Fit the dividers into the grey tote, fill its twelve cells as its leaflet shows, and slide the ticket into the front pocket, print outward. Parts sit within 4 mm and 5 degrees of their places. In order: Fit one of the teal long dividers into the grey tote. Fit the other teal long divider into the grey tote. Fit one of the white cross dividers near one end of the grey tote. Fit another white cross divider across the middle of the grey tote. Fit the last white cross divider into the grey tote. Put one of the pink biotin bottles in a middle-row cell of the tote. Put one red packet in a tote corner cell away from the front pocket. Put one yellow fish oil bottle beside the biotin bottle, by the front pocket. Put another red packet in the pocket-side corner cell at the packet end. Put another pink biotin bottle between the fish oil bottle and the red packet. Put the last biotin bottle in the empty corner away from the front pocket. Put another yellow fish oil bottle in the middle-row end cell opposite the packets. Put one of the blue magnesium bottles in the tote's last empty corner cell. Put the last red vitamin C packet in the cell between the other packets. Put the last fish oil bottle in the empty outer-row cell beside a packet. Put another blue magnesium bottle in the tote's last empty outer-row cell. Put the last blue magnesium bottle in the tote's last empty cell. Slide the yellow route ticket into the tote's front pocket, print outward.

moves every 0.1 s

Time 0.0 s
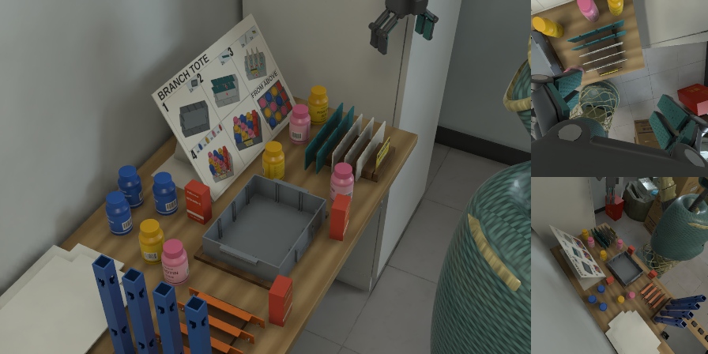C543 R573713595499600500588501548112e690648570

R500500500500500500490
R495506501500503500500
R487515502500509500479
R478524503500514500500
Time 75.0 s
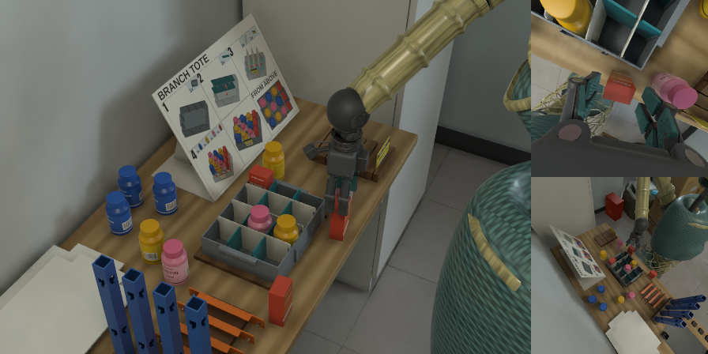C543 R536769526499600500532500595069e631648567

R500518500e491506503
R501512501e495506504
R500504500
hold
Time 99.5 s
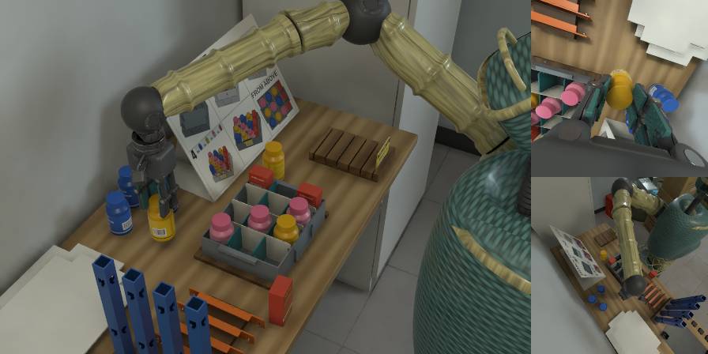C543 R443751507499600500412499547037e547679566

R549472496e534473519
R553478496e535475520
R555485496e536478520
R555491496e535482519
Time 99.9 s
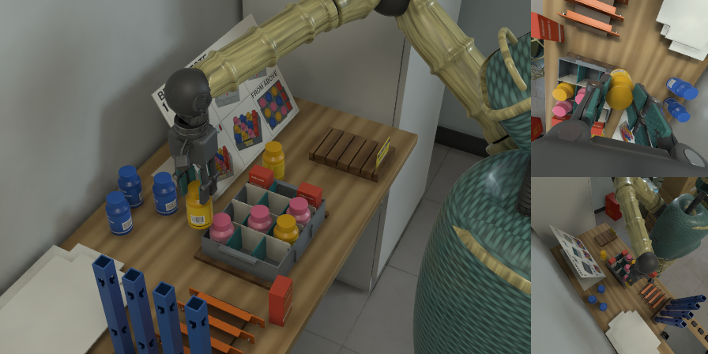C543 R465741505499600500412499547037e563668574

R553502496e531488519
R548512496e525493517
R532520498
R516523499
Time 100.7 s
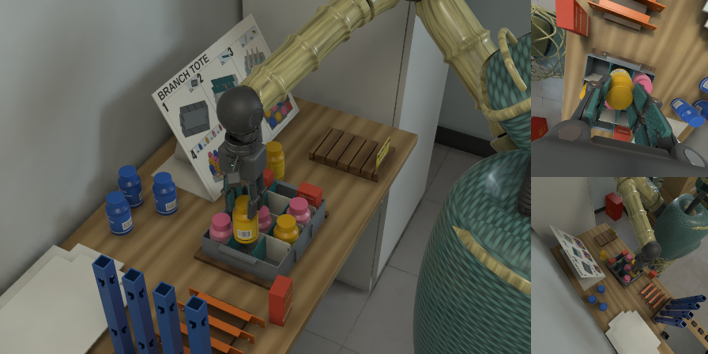C543 R485751504500600500412500547037e573666582

hold
hold
hold
R500503499
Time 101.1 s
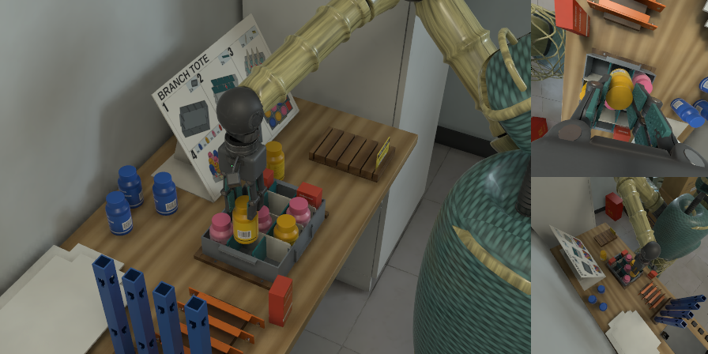C543 R485751504500600500412500547037e573666582

R500509499501500501500
R500517499e494507501
R500524500
R500534500
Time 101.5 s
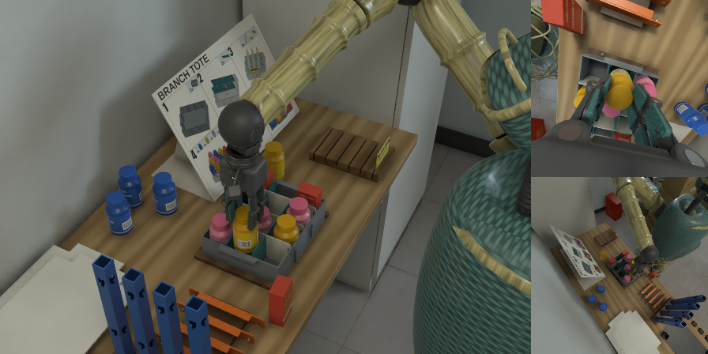C543 R485760503499600501412499547037e570668582

R500538500e488514503
R501531499
R500520500500500500510
R501509500
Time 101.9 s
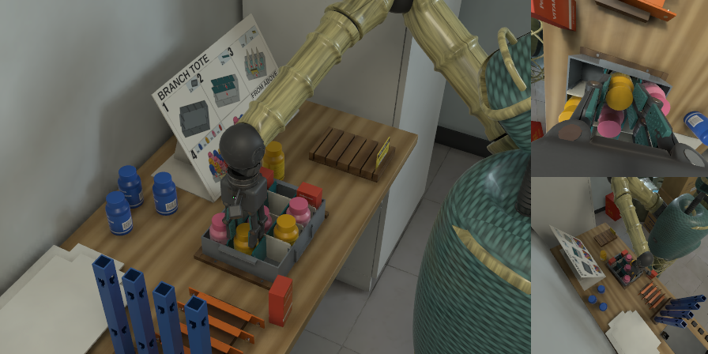C543 R485772503499600501412499547045e566673582

hold
R500499500
hold
hold
hold
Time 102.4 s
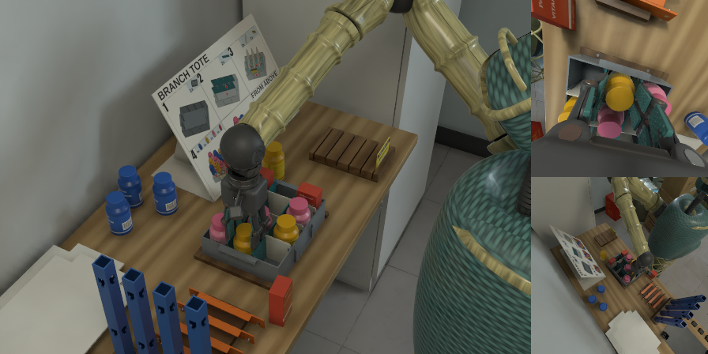C543 R485772503499600501412499547048e566673582

R499486500
R494472502500500500503e507493500
R481467507e502497499
R467474512500500499504e493503496
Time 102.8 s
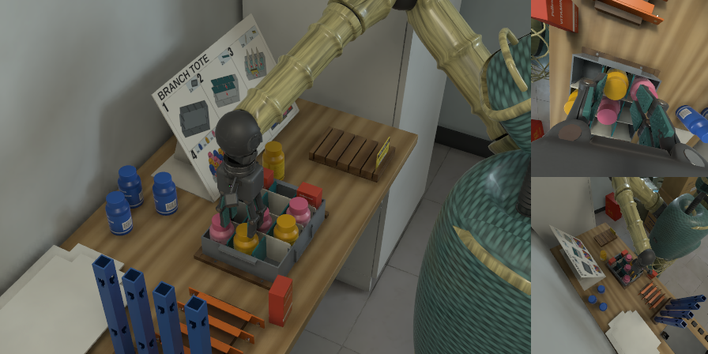C543 R482762505499600501412498547050e567671582

R457485515e485508493
R453494516e480513492
R451498518e478515491
R451499518500500501503e477516489
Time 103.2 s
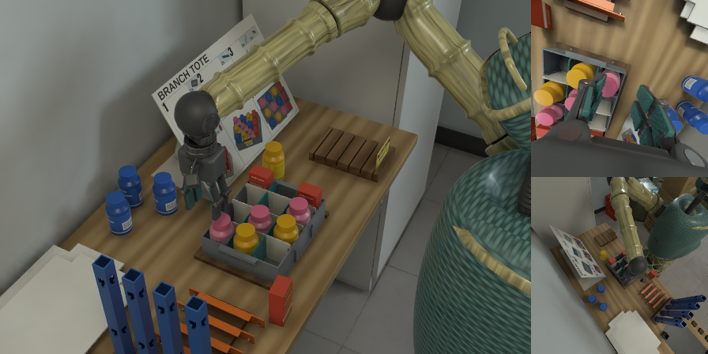C543 R463758512500600501412500547052e559676578

R451498517e477517487
R451498517e475518485
R451498518e474518483
R451499518500500501503e473519480
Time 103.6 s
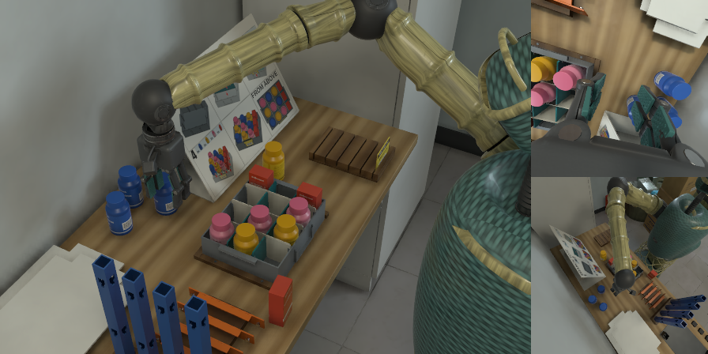C543 R442757519500600500412500547055e549684572

R451499518e472521477
R451499517e471523475
R452502517
R457507515
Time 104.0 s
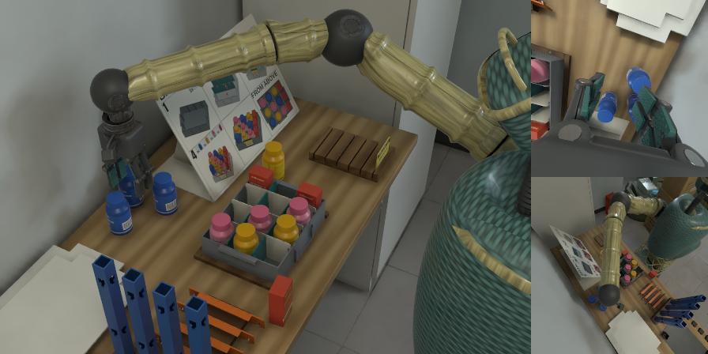C543 R421756527500600499412501547058e536694561

R470513511
R483517506501500501500
R493514503
R498509501
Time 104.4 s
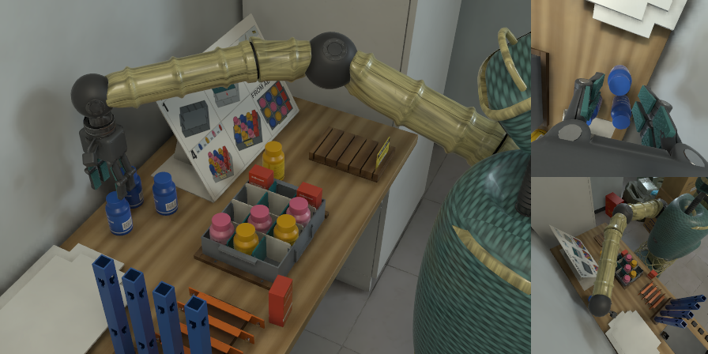C543 R412762530500600500412500547058e530701555

R500505500
hold
R500501499
hold
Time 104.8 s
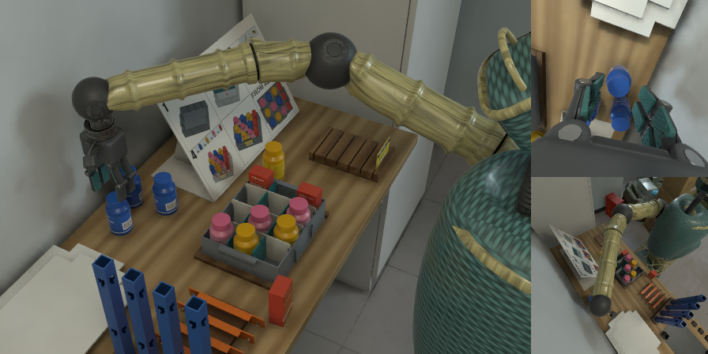C543 R412764530500600500412500547058e530702555

hold
hold
R500508498
R501516496e498509504
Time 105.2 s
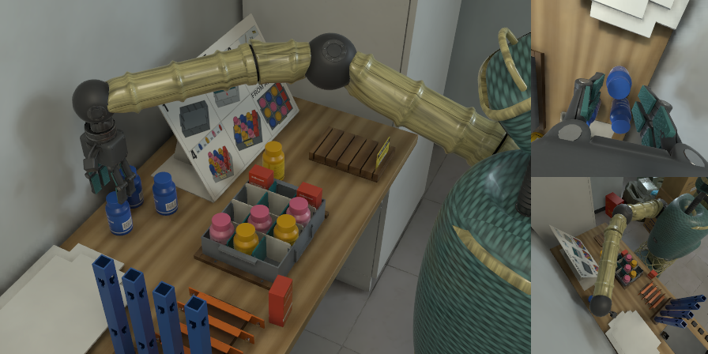C543 R412766530500600500412500547058e530702555

R501520497
R500517500
R500509500
R500503499
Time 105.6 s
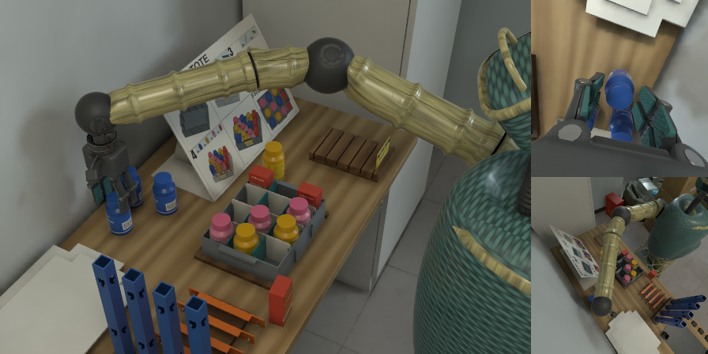C543 R412772529500600500412500547058e529705557

hold
R500500500500500500476
hold
hold
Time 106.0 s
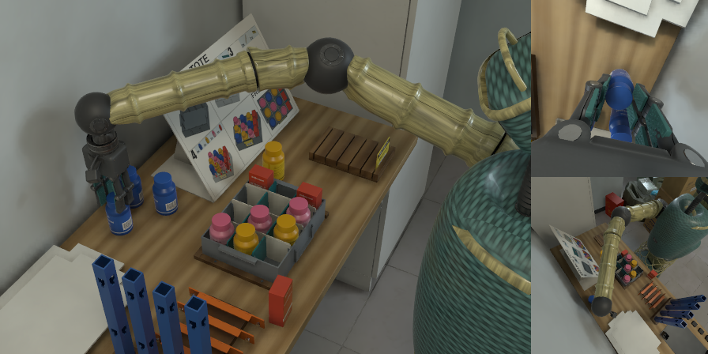C543 R412772529500600500412500547039e529705557

hold
hold
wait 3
R500483500
R501466500
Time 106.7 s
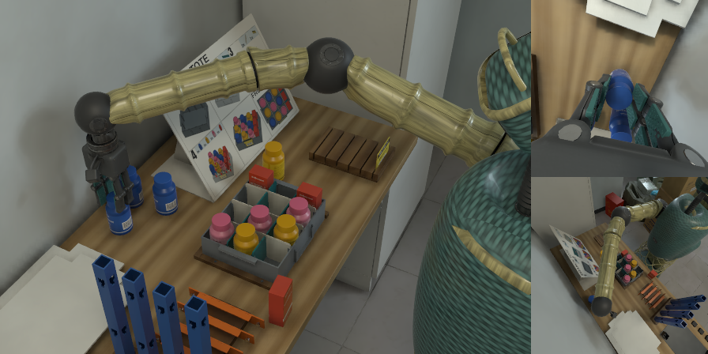C543 R412770529500600500412500547038e529704556

R502452499e504481493
R505448498e506479494
R518455494e515473506
R533465488
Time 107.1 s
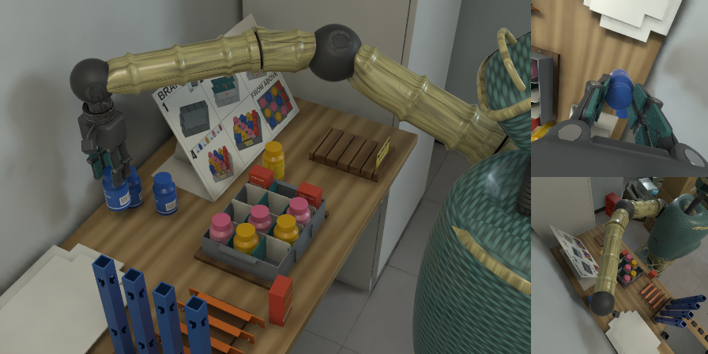C543 R416750528500600500412500547039e533694555

R545479484
R550490481e533471529
R552496480e532476528
R553497480e531478524
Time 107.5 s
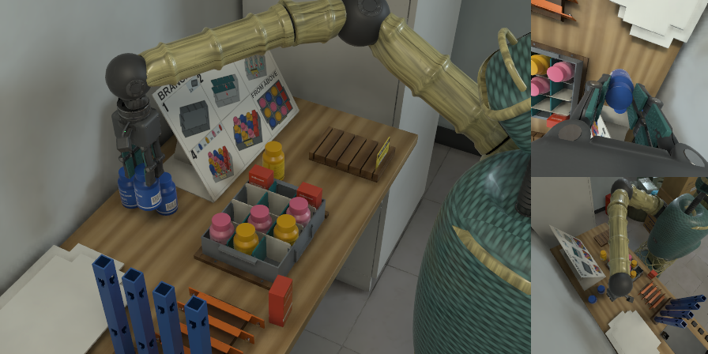C543 R436744520499600501412498547039e547681567

R553497480e530478520
R553497480e529480518
R553497481e529481516
R553496481e528482514
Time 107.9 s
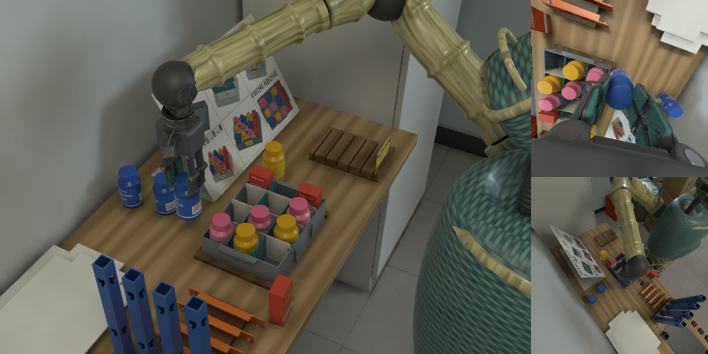C543 R458742512499600501412499547039e560671575

R553496480e527483511
R552497479e526483509
R552497480e526484508
R552498481e525485508
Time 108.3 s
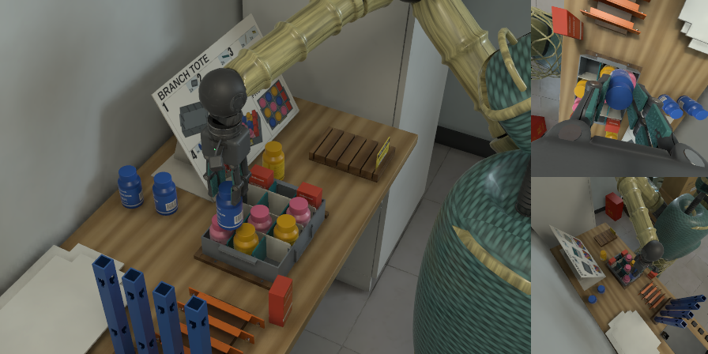C543 R480741503499600501412499547039e572664579

R549505482e521489506
R543514483e515493505
R529521489e506499504
R514523495e498504503
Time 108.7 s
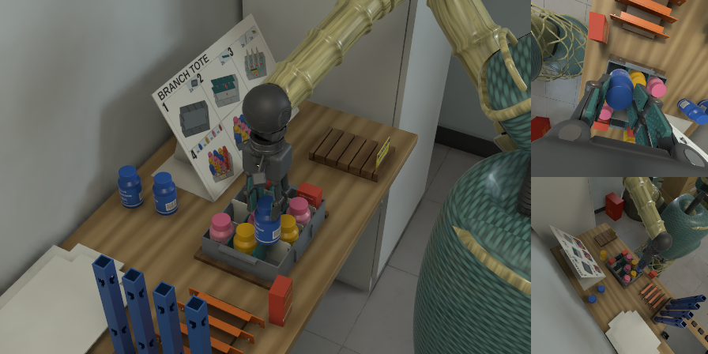C543 R498745496499600501412499547039e579660581

R504518498e495506502
R501511499
R500505500
hold
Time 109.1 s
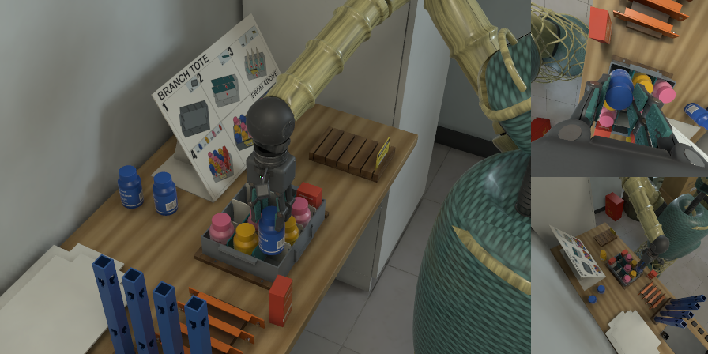C543 R499751496500600500412500547039e577662581

hold
hold
hold
R500503499
R500507499501500500500
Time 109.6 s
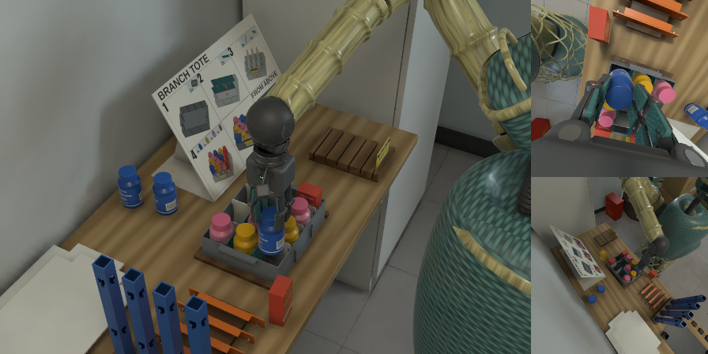C543 R499752496499600500412499547039e577662581

R501515499
R501524499e492507501
R500534500e487512503
R500539500e485514502
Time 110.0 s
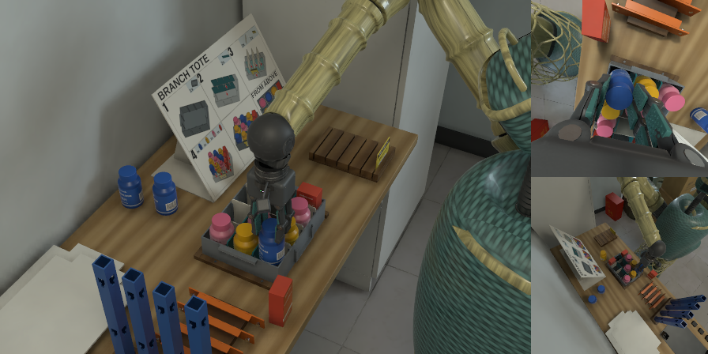C543 R499762496500600501412499547039e573665581

R500531499
R500519500500500501510
R501508500500500501509
hold
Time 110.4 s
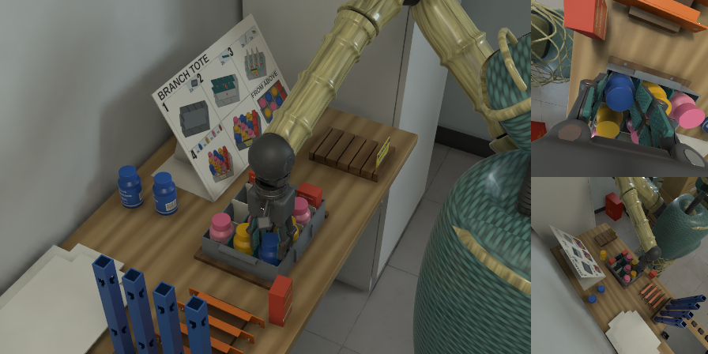C543 R499772496499600501412499547048e570668581

R500500500
hold
hold
R500487499
R500474495500499500503e507493500
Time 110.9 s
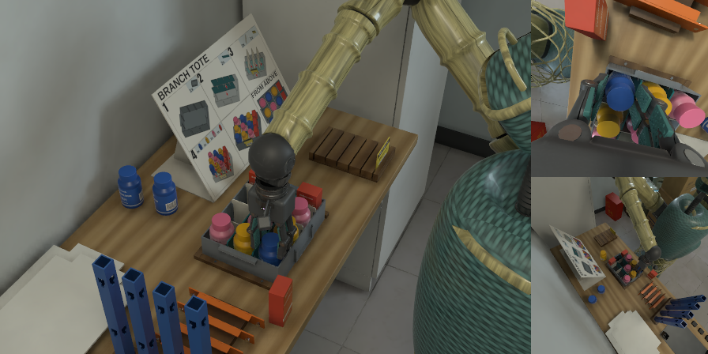C543 R499770496499600501412499547048e571667581

R503468484500497499503
R505472473500496499500
R506480462500496500500
R507490456499496500500e485493475
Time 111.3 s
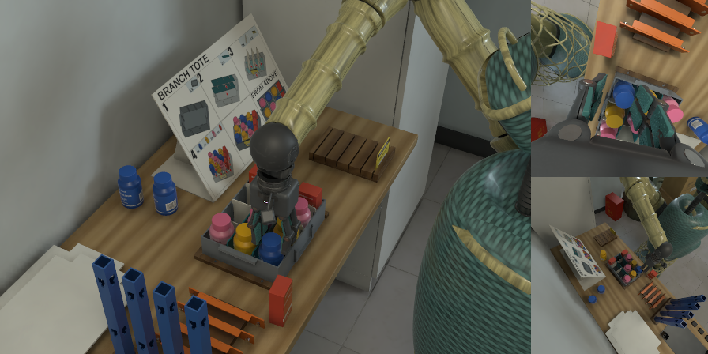C543 R501758485499600501409499542051e570661575

R507499457499496499500e481497475
R506505462499496499503e481499476
R505511473e485502483
R504515485500498500500e488505491
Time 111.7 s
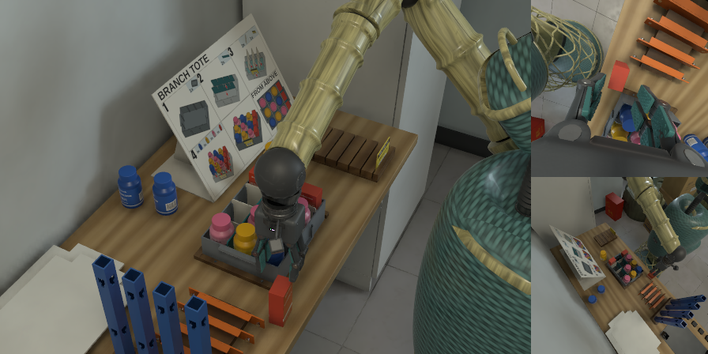C543 R503760469500600500407500537054e563661565

R502513496
R500509499
hold
R500502500
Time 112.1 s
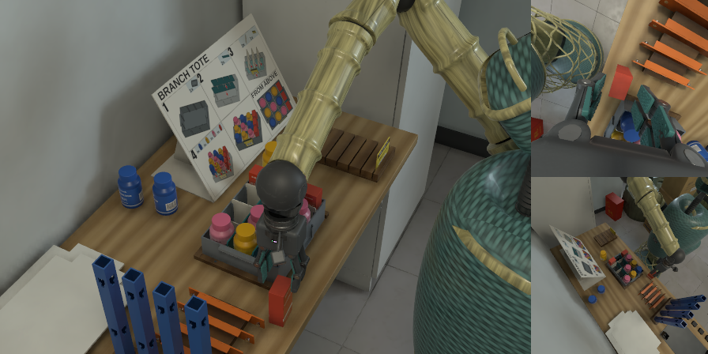C543 R504764468500600500407500536054e561662564

hold
hold
hold
R499509497500501500500
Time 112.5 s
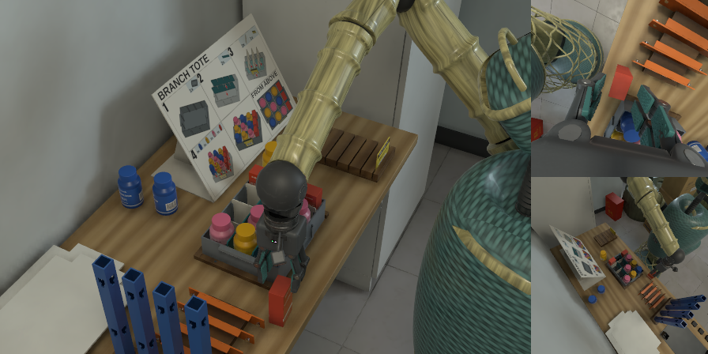C543 R504764468500600500407500537054e561662564

R498519495
R499523496500501500500
R500519499e492507498
R501511500
